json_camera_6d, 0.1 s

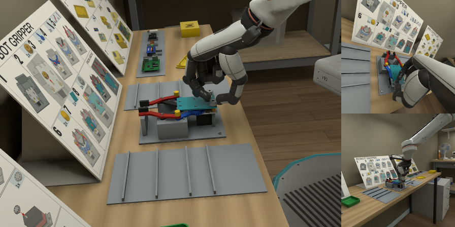R 93 -25 812, 5 85 52, -81 -27 51, 3, tips 21 48 155, 26 80 156, 9 64 90, -15 61 80, -31 59 72. Camera 1255, -9 -86 -50
{"arm": {"position": [0.093, -0.025, 0.812], "rotation": [-0.579, 0.448, -0.681, -0.814, -0.269, 0.515], "gripper": 0.003, "thumb": [0.021, 0.048, 0.155], "index": [0.026, 0.080, 0.156], "middle": [0.009, 0.064, 0.090], "ring": [-0.015, 0.061, 0.080], "little": [-0.031, 0.059, 0.072]}}

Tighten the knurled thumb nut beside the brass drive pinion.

{"arm": {"position": [0.094, -0.024, 0.812], "rotation": [-0.580, 0.449, -0.679, -0.813, -0.268, 0.517], "gripper": 0.008, "thumb": [0.022, 0.044, 0.155], "index": [0.025, 0.085, 0.156], "middle": [0.009, 0.063, 0.090], "ring": [-0.015, 0.061, 0.080], "little": [-0.030, 0.059, 0.073]}}
